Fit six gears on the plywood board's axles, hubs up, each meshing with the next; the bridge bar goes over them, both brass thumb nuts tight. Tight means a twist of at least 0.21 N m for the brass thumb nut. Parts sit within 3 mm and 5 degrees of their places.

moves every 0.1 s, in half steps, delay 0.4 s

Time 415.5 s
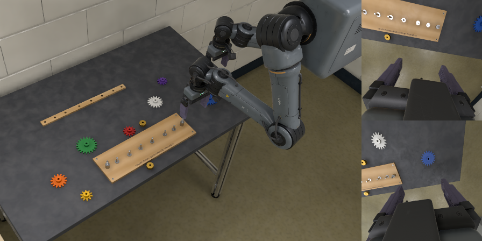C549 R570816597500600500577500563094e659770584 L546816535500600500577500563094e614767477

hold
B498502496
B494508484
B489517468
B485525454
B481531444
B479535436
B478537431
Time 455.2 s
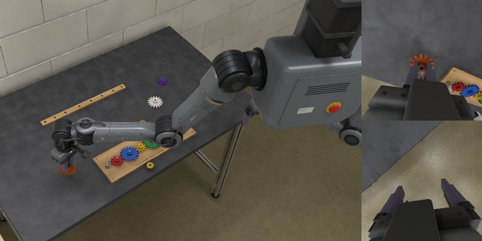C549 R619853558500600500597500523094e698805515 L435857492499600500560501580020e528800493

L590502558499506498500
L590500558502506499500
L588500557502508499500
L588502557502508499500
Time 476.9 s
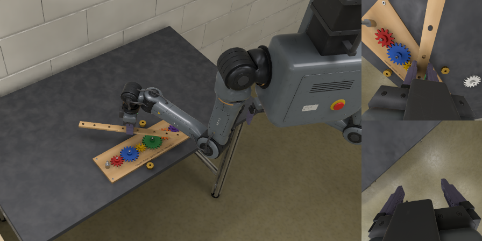C549 R623853561500600500597500523094e702805518 L488856537500600500495500600025e564806488

L537508488500454500500e512496474
L523510494500468500500e507498486
L509510498500484500500e507500499
L503510500e506500508
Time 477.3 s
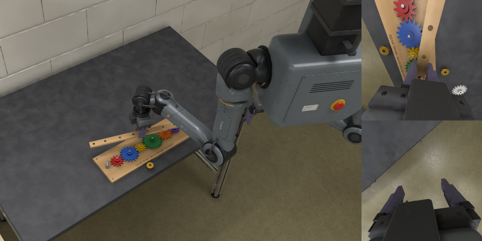C549 R623853561500600500597500523094e702805518 L499856534500600500453500588025e569805480

L500508500e502500506
hold
hold
hold
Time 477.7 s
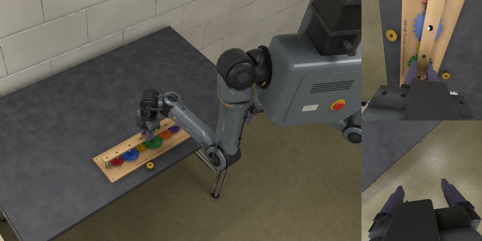C549 R623853561500600500597500523094e702805518 L503858532500600500436500577025e571805479

L501504502
L501510502
L501514502
L501514502
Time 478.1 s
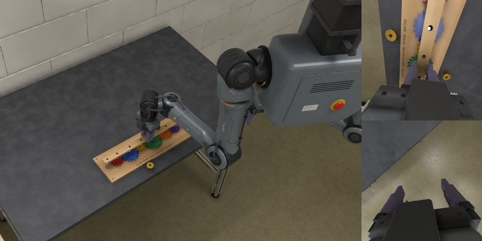C549 R623853561500600500597500523094e702805518 L503859532500600500436500577025e571805479

L500516500
L500520500
L500520500
L500518500
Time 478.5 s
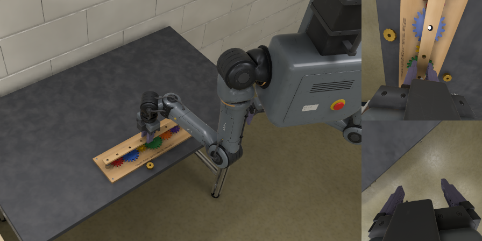C549 R623853561500600500597500523094e702805518 L504862533500600500436500577025e572805481

L500510500
hold
hold
hold
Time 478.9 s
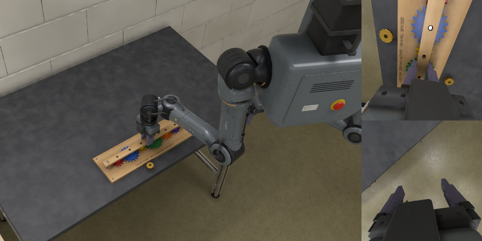C549 R623853561500600500597500523094e702805518 L503866533500600500436500577025e575805485

L500500500500500500515
hold
hold
hold
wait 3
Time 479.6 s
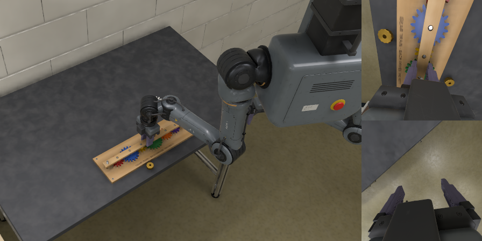C549 R623853561500600500597500523094e702805518 L503866533500600500436500577030e575805485

hold
L498480504500526500500
L497462513500554500500
L491468539500576500500
L487484566500592500500
L485494582502598499500
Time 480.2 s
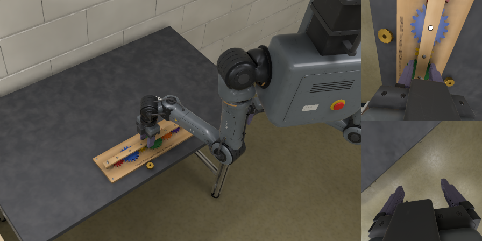C549 R623853561500600500597500523094e702805518 L504866533500600500438500579040e574805484

L485502582502598499500
L484516578500598500500
L485528570500594500500
L493534548503576500500
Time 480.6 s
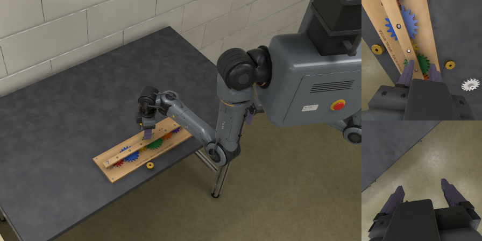C549 R623853561500600500597500523094e702805518 L501860543500600500496500600040e568806487

L498534523503554500500
L499522506500528500500
L498506501500508500500
hold
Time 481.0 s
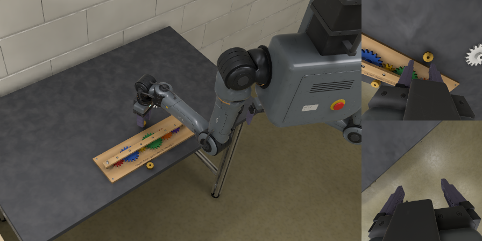C549 R623853562500600500597500523094e702804518 L498865560500600499564500577040e563806498

hold
L500514500500516500500
L500526503500530500500
L501524502500522500500
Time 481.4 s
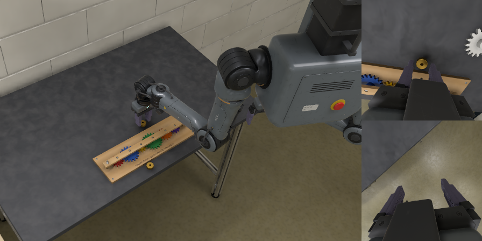C549 R623853561500600500597500523094e702804518 L498868561501600500577500564040e562806499

L500518500
L499510498501502502500
hold
hold
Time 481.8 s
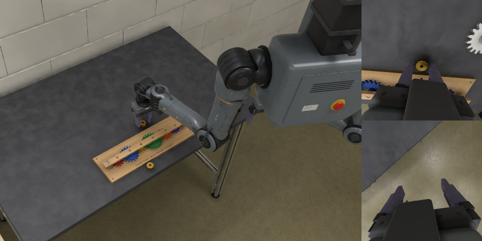C549 R623853561500600500597500523094e702805518 L498872562501600500585500553040e562806499

L500500500500500500460
hold
hold
hold
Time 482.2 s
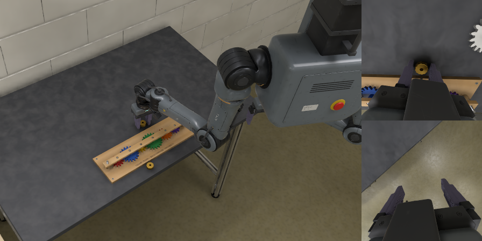C549 R623853561500600500597500523094e702805518 L498874562500600500586500551040e562806499

hold
hold
hold
hold
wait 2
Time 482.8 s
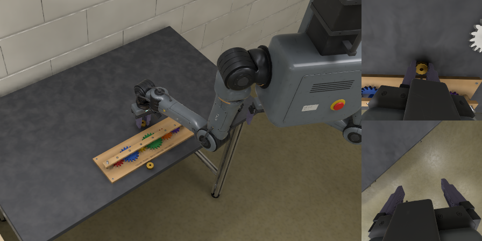C549 R623853561500600500597500523094e702805518 L498874562500600500586500551028e562806499

L503476500
L508448501
L527432501
L547428503
L569444502
L585464505
L595484505
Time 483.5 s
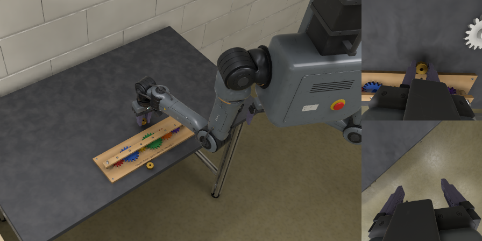C549 R623853561500600500597500523094e702805518 L499866562500600500586500551028e564806497

L596496503
L595500505
L592504504
L573508504
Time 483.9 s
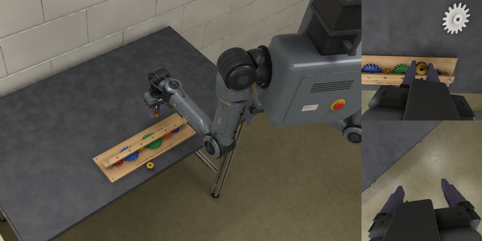C549 R623853561500600500597500523094e702805518 L516855563499600500586500551028e569806488

L551512502500500497500
L525512502
L508512501
L500508500
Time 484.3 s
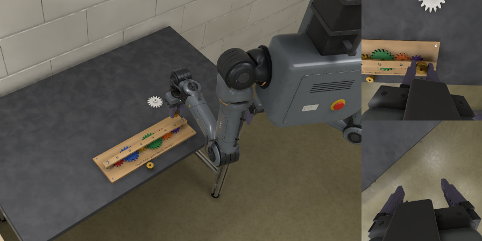C549 R623853561500600500597500523094e702805518 L536856563500600500586500551028e570805479

hold
hold
hold
L498500501
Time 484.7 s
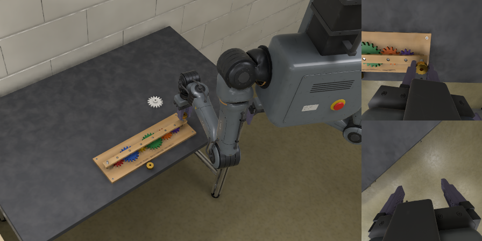C549 R623853561500600500597500523094e702805518 L541858564501600500586499551028e571804478

L497502503
L497506503
L498512501
L500516500
L502518499
L500512500
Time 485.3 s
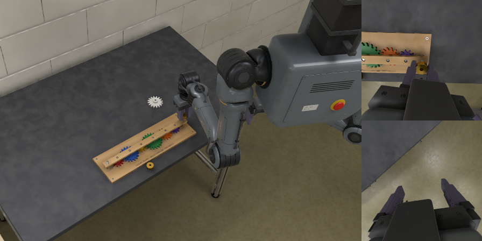C549 R623853561500600500597500523094e702805518 L541859564501600500586499551028e571805479

hold
hold
L500502500500500500515
L500502500500500500512
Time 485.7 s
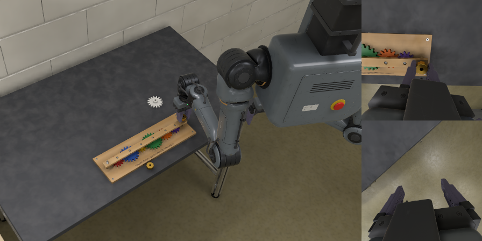C549 R623853561500600500597500523094e702804518 L541862564501600500586500551028e571805479

hold
hold
hold
hold
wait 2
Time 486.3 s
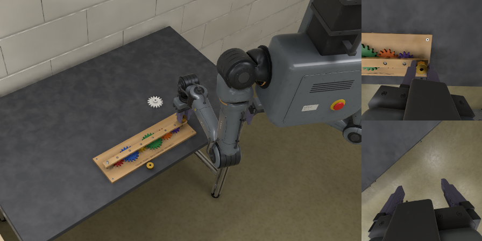C549 R623853561500600500597500523094e702805518 L541862564501600500586499551029e571805479

R500496500 L500494500
R500482500e500484500 L500482500e497482500
R500468500e500466500 L498470501e497466500
R500466500e500462500 L498466501e500462500
R500474500e500472500 L500474500e502472499
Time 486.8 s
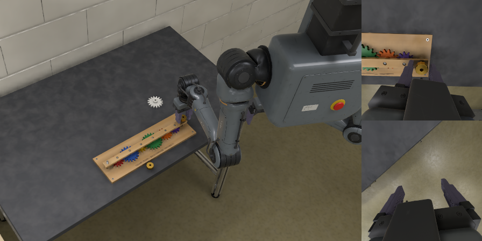C549 R623853561500600500597500523094e702805518 L541862564501600500586499551040e571805479

Re500486500 L502488499e502486499
hold
hold
hold
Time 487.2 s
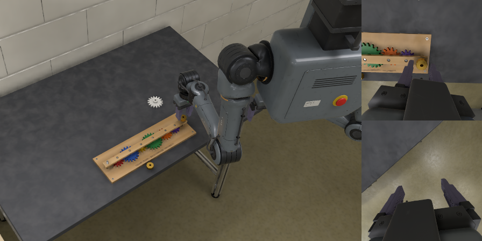C549 R623847561500600500597500523094e702797518 L541856564501600500586499551040e571798479

hold
B501501502
B502501510
B503502522
B504503534
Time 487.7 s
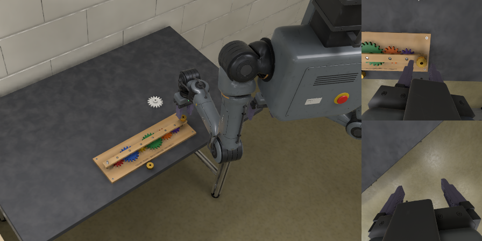C549 R623846561500600500597500523094e702797518 L541855564501600500586499551040e571797479

B505505545
B506506554
B507506561
B508506567
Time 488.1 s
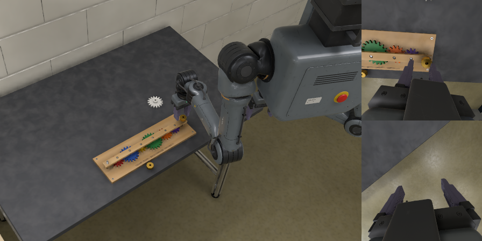C549 R618846562500600500596500529094e700797523 L536855559501600500583499556040e571797476

B508507572
B509508574
B509508575
B509508574
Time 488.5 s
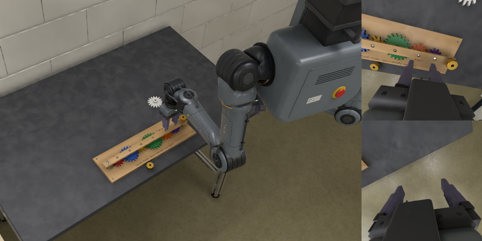C549 R603846561500600500588500547094e691797539 L523855544501600500571499571040e574797469

B508507572
B508507568
L500500500 B507506561
B506505553
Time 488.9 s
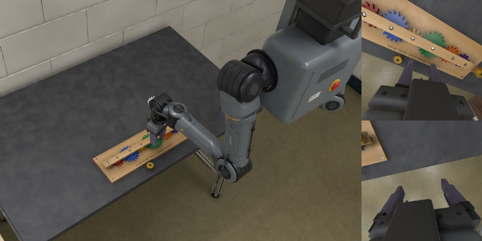C549 R585846557500600500575500566094e676797555 L511855521501600500552499585040e578797460

B505504544
B504504534
B503503523
B502501512
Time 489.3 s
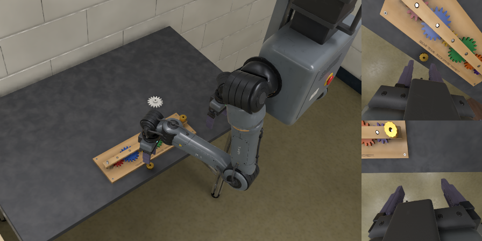C549 R572846550500600500561500579094e661797565 L506855501501600501535499594040e583797453

hold
hold
hold
hold
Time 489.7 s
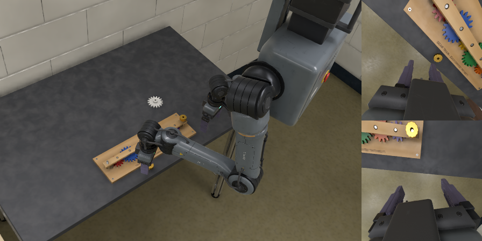C549 R567846546500600500555500584094e654797569 L505855492500600501528499596040e585797451

hold
L500502503500504500500
L504514517500522500500
L510528534500542500500
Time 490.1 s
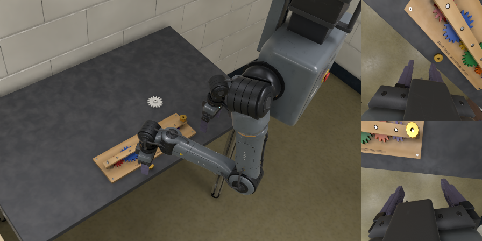C549 R567846546500600500555500584094e654797569 L505855492501600500528499596040e585797451

L514542548500562500500
L513548554501576502500
L511544545501566502500
L509534529502546499500
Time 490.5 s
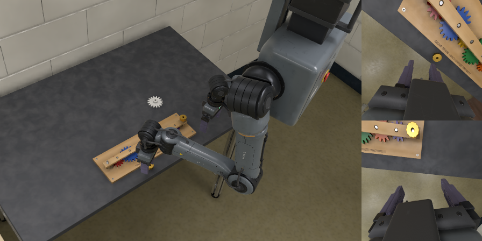C549 R567846546500600500555500584094e654797569 L506858496501600500544500590040e584797451

L503518513502524499500
L501506504
hold
hold
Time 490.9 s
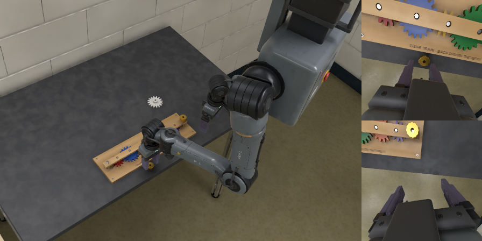C549 R567846546500600500555500584094e654797569 L508868505501600500580499560040e580798452

L500512503500484500500
L500524503500468500500
L500524503500466500500
L500518500500470500500
L500508500500482500500
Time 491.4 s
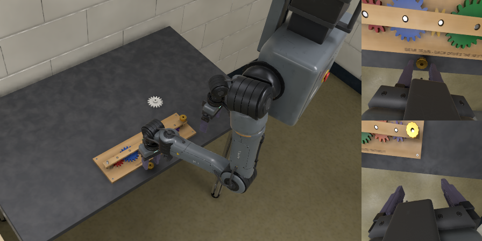C549 R567846546500600500555500584094e654797569 L509869506501600501581499558040e580798453

L500502500
hold
L500500500498502501460
hold
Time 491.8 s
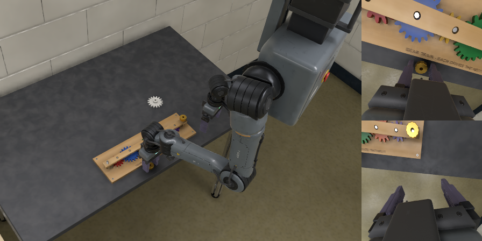C549 R567846546500600500555500584094e654797569 L509874506501600501565499576040e579798454

L500500500500500500500
hold
L500500500
hold
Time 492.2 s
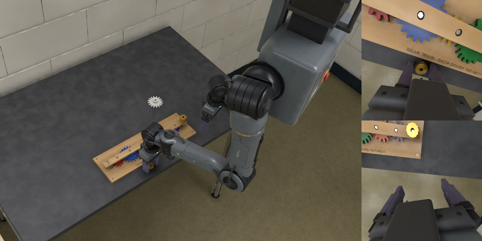C549 R567846547500600500555500584094e654797569 L509874507500600500565500576040e579798453

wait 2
R492516506500468500460 L500488500500482500500
R483530511500434500460 L500474500500464500500
R479530512500414500460 L500466500500454500500
R474526516500402500500 L497458500500444500500
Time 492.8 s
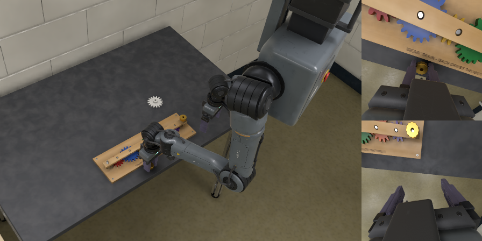C549 R567846546500600500555500584094e654797569 L508874507501600500565499576028e579798453

R474520519500396500500 L496446501500426500500
R473516517500396500460 L494436499499410498500
R474514516500396500472 L487434497499404498500
R474510519500396500500 L476440496499402498500
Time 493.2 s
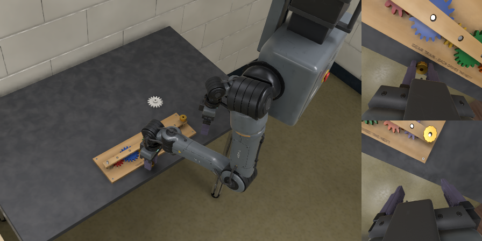C549 R563852549500600500505500600091e652798563 L509868506500600501540499591028e580798453

R476508518500396500500 L456464494499402498500
R476506518500394500500 L438488494500402500500
R473504517501396502500 L430500493500402500500
R473504517500396500500 L430500493497404500500
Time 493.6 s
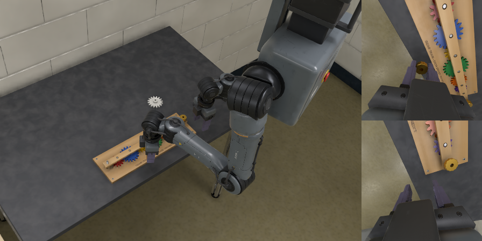C549 R557855553500600500431500573054e645799559 L506854506500600501473499596028e574798450

R474502519500396500500 L431500492497404500500
R474500516500396500500 L430500491498402501500
R476502518500396500500 L431500492500402500500
R476500518500396500500 L430500493500404500500
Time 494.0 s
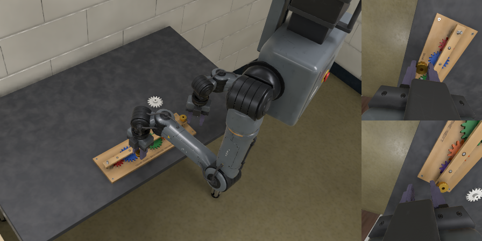C549 R552857557500600500400500500041e636799558 L493851505501600501414500551028e562798456

R473500517500396500500e462496508 L432506494498404501500
R474500516502398499500e473496512 L440516493498406501500
R483500514502418499500e480496511 L461524496500424500500
R488500510500442500500e485496507 L482528500500448500500
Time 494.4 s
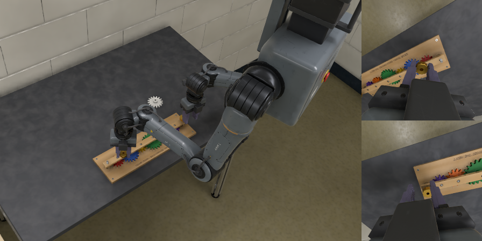C549 R546857560500600500431500428041e626798559 L478851503501600501403501478028e549796465

R494500505500468500500e491498505 L496524498497472500500
L502516499
L500508500
hold
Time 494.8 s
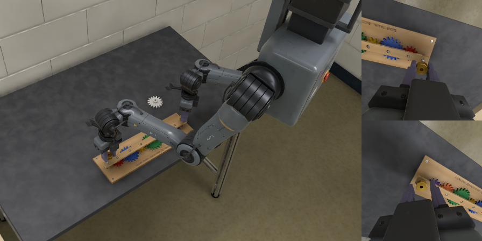C549 R541857564500600500493500400041e621797561 L466855502501600501435502424028e542792478

hold
hold
R499514498 L499506498
R500526497 L500512500
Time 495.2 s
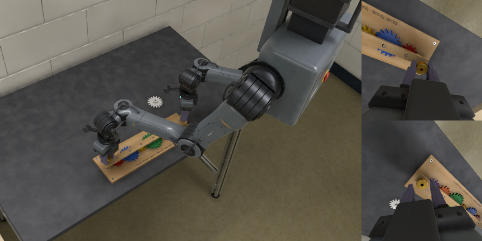C549 R541857564500600500502500400041e621797561 L466859502501600500442501419028e543792481

R501526502 L501516502
R501518502 L500516500
R500510500 L500510500
L500504500
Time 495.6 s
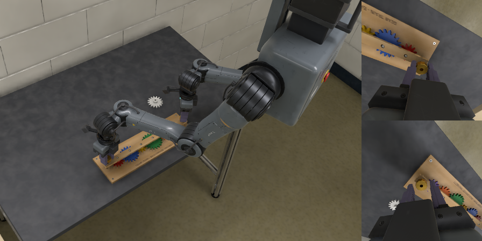C549 R541860564500600501502501400041e621797565 L466860502501600500441501419028e543792482

hold
R500500500500500500460
hold
hold
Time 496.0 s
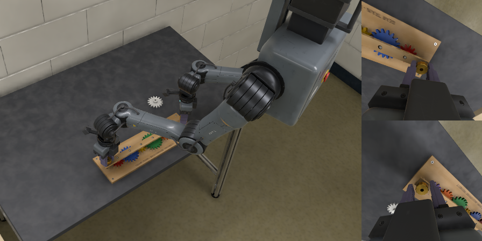C549 R541862564500600500501500400041e621797569 L466862502501600500441501419028e544791483

hold
hold
hold
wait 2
R500500500500546500500 L500502500501546502500
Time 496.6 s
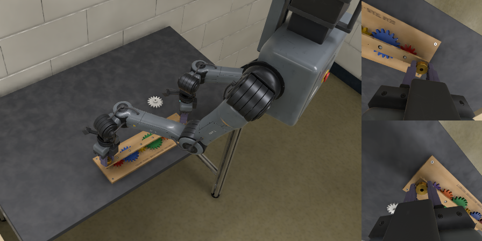C549 R541862564500600500501500400029e621797569 L466862502501600500441501419028e544791483

R500500500498594501500 L500502500501594502500
R500500500498608501500 L500502500500610500500
R502502499500608500500 L500502500500610500500
R502502499500610500500 L502502499500610500500
R502502499498610501500 L502502499500610500500
R502502499498610501500 L502502499500610500500
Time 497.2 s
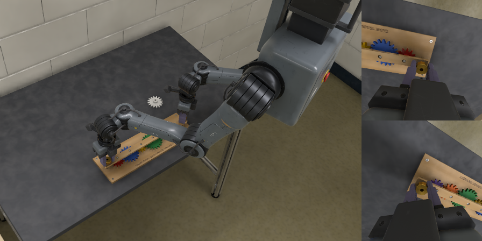C549 R541862564500600500457500410029e625798567 L466862502500600501412501453028e546793478

R502502499498610501500 L502502499500610500500
R502502499498610501500 L502502499500610500500
R502502499498610501500 L502502499501610502500
R502502499498608501500 L502502499501610502500
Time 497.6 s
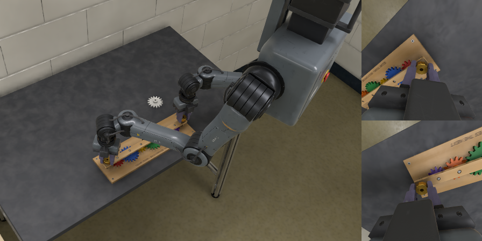C549 R541862564500600501404500471029e629799564 L466862502501600500406500534028e549795472

R502502499498610501500 L502500499500610500500
R502502499500610500500 L502500499500610500500
R502502499500610500500 L502500499501612502500
R502502499500610500500 L502500499501610502500
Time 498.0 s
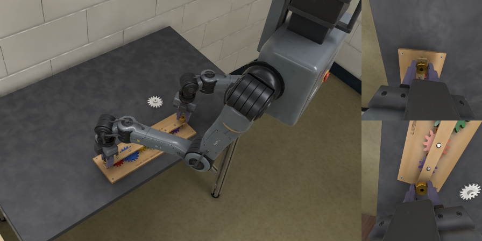C549 R541863564500600500414500552029e631799563 L466862502500600500462500592028e550796469

R502502499500610500500 L502500499500610500500
R500502500500610500500 L502500499500610500500
R500502500500608500500 L502500499500610500500
R500502500500608500500e479496487 L502500499500610500500e469490487
